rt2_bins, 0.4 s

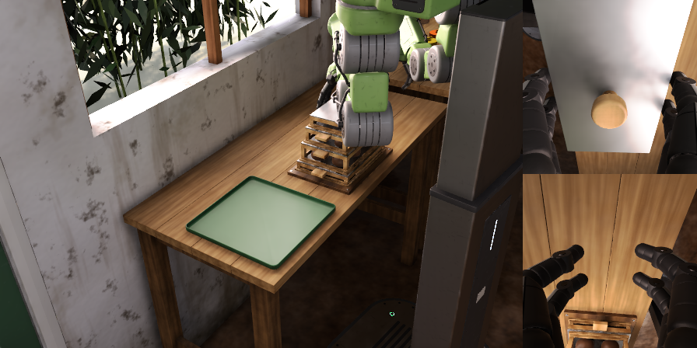R 432 -513 131, 0 0 -100, -96 -27 0, 54, tips 18 -35 147, 18 35 146, -18 35 147, -18 -35 146. L 378 -126 197, -2 1 -100, 99 13 -1, 126, tips 18 72 148, 18 -70 149, -18 -70 149, -18 70 149. Base. Camera -547 1139 960, 60 -59 -54, -72 -69 -5

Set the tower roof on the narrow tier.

0 128 128 128 128 128 128 146 128 128 128 128 128 128 128 128 128 128 128 128 132 127 166 128 128 128 1 128 129 127 128 126 127 128 126 127 128 130 127 128 128 128
